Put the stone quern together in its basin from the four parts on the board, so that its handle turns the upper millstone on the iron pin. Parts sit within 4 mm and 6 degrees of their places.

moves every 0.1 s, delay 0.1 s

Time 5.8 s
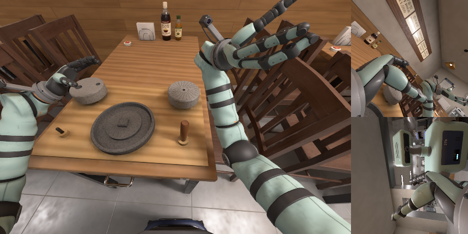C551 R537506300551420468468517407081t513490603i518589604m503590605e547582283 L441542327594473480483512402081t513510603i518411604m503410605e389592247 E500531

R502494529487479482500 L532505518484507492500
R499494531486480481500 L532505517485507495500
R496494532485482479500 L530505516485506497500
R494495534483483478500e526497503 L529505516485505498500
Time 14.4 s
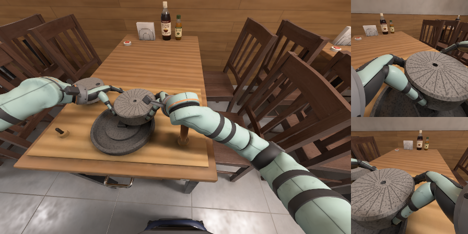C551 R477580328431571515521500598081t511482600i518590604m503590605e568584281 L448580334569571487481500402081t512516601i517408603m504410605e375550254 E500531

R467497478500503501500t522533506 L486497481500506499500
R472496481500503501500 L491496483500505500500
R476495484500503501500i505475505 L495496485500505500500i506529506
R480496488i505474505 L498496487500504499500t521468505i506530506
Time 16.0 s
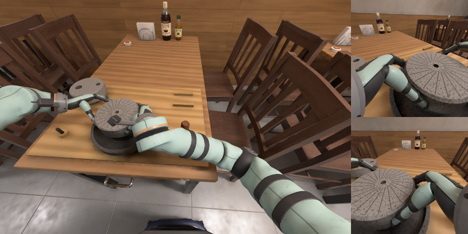C551 R464585318433571521529498596081t512481600i517589604m503590605e552588278 L435585327568571482473501404081t512518600i517411604m504410605e371551244 E500531

R493507498 L511507493i506530504
R493506499 L511506494i506530504
R493504499 L512505494
R493500499
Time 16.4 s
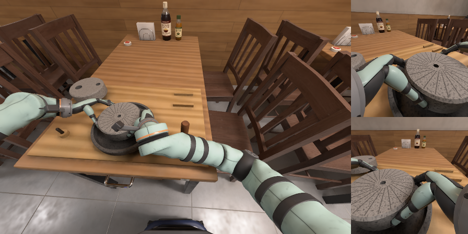C551 R464590318433571522529498596081t512481600i517589604m503590605e553590277 L435590327569571482473502404081t512518600i517411604m504410605e371554244 E500531

Rt521535506 Li506529504
L512499494t519466506
Li506528504
R493498499t519535506 Li506527504
R495498499 L508498496i506527504
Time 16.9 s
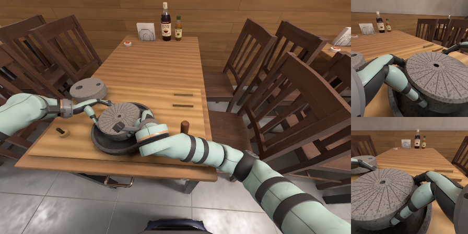C551 R464590319433571522529498596081t514481600i519589604m503590605e554591278 L435590327569570482473502404081t513518600i518411604m504410605e371555244 E500531

R498498499e499496504 L504498497i506526504
R501497498t517534506e502496504 L501498498t517466506i505525504e502501505
R503496498 L498496500500502500500
R507494496t513534506 L494494501t512467506i502522503
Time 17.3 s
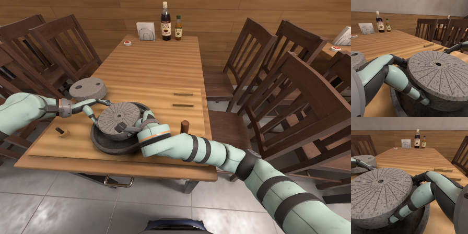C551 R465590318433571522529498596081t518482601i522587605m503590605e555590278 L433590328569570482472502404081t519517601i523415605m504410605e371555244 E500531

R512492495t511533506i500478503 L490492501t509468505i501518502
R514487496t508529504i499481502 L488488502i500512501
R515483496t505524503i499488501 L486485502500499502500t498488502i498498500m500503500
R515483497t502512501i499502500 L481487499500495506500t491500499i496483497m500508500
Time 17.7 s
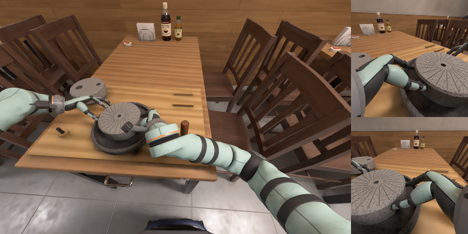C551 R470587317433571521528498596058t524506607i522564609m503590605e558592278 L428587330568570481471502404056t525491607i523434609m504411605e371555245 E500531

R514485498t500501500i499520498e506496503 L477492495500492511500t488503498i495480497m500511500
R509489498t490482498i498524496 L476496490499491514500t491503498i496486497m500511500
Rt488478497i497520496 L478497488499490514500t496499498m500512500
Rt489480496 L479498488500490514500t498495499m500512500
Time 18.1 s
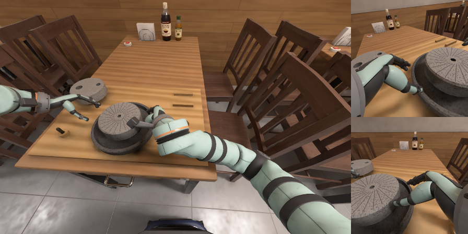C551 R475582316433571521529498596067t522505607i520580607m503590605e561591278 L417586328558581488483497401062t514492605i518414605m504422605e369544240 E500531

Ri498506498 L479498488500490515500t499492500m500512500
L479499488499490515500t500490500m500512500
L479499488499490515500t500495499i500504501m500502499
L479499488499490515500t502479494i500518502m500506498
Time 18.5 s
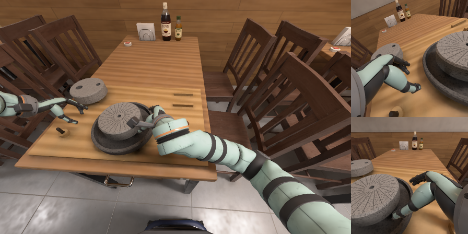C551 R475582316433571522529498596081t513490603i518589604m503590605e561591278 L407586323540592495500495400046t513484605i518414605m504437606e369529234 E500531

L479499488499490515500t500499500i500502500m500504500
L479499488499489515500t499500500i500502498
L480499489500490514500t499506502i500497497
L481499489500491514500
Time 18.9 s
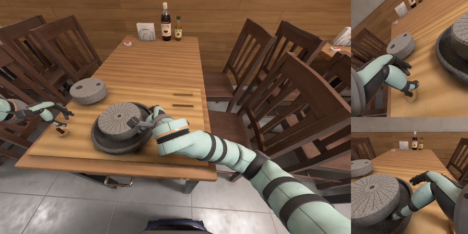C551 R475582316433571522529498596081t513490603i518589604m503590605e561591278 L397587319519598499517496402034t513479604i517424607m504441605e371518230 E500531

L483499490499491513500i500505499
L487499492499493510500i500510500
L490499494500495507500i500512500
L495498496500497504500i500511500
